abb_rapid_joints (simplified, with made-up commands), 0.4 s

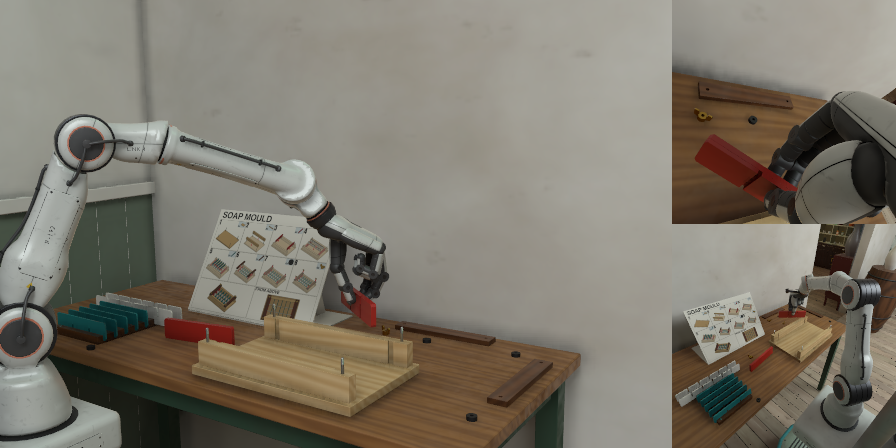R joints 33 15 94 -14 38 -2, 632 -359 147, 3 -1 -100, 79 -62 3, 6, tips 22 53 176, 33 79 178, 9 80 178, -14 60 79, -31 59 72. Torso joints 400. Base. Camera -674 -1200 558, 81 56 -16, 56 -83 -2
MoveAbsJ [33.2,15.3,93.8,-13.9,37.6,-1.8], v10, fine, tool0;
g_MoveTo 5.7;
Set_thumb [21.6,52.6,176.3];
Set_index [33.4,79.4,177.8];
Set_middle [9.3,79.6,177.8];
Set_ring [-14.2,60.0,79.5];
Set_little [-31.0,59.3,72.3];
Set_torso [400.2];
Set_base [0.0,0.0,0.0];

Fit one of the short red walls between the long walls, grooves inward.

MoveAbsJ [33.5,10.8,99.7,-33.7,40.9,26.2], v200, fine, tool0;
g_MoveTo 0.0;
Set_thumb [25.4,84.4,163.4];
Set_index [30.2,63.4,171.1];
Set_middle [7.9,64.1,169.7];
Set_ring [-14.4,60.4,79.1];
Set_little [-30.4,59.2,72.3];
Set_base [0.0,0.1,0.0];
